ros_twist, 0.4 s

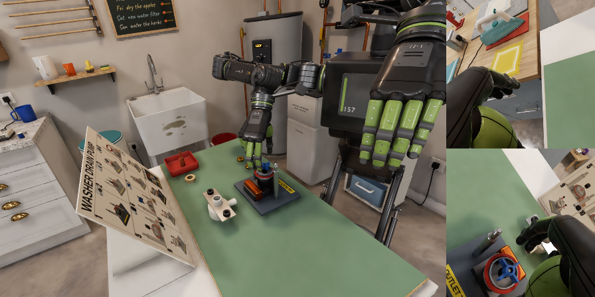R 440 -174 138, -7 5 -100, 99 12 -6, 71, tips 15 4 124, 24 90 125, 6 89 125, -10 40 65, -21 39 59. L 526 94 304, 0 0 -100, -100 0 0, 96, tips 15 12 123, 21 -106 124, 4 -106 125, -13 -107 122, -28 -104 102. Base. Camera 911 131 496, -62 -61 -49, -64 76 -12

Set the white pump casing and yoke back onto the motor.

right_twist: {linear: {x: 0.119, y: -0.053, z: 0.059}, angular: {x: -0.05, y: -0.08, z: 0.00}}
right_gripper: {position: 0.071}
right_thumb: {thumb_x: 0.000, thumb_y: 0.000, thumb_z: 0.000}
right_index: {index_x: 0.000, index_y: 0.000, index_z: 0.000}
right_middle: {middle_x: 0.000, middle_y: 0.000, middle_z: 0.000}
right_ring: {ring_x: 0.000, ring_y: 0.000, ring_z: 0.000}
right_little: {little_x: 0.000, little_y: 0.000, little_z: 0.000}
left_twist: {linear: {x: -0.001, y: 0.000, z: 0.000}, angular: {x: 0.00, y: 0.00, z: 0.00}}
left_gripper: {position: 0.096}
left_thumb: {thumb_x: 0.000, thumb_y: 0.000, thumb_z: 0.000}
left_index: {index_x: 0.000, index_y: 0.000, index_z: 0.000}
left_middle: {middle_x: 0.000, middle_y: 0.000, middle_z: 0.000}
left_ring: {ring_x: 0.000, ring_y: 0.000, ring_z: 0.000}
left_little: {little_x: 0.000, little_y: 0.000, little_z: 0.000}
cmd_vel: {linear: {x: 0.000, y: 0.000}, angular: {z: 0.000}}
